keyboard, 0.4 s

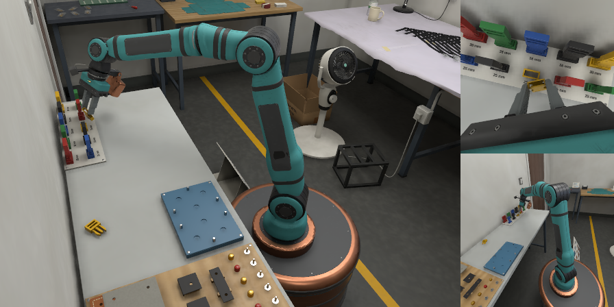R -495 706 1176, -34 90 -25, -75 -10 66, 33. Base. Camera 1632, 2 60 80, 100 -4 0

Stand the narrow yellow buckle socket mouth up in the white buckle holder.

> a6 f4 s19 k4 e14 j6 x10
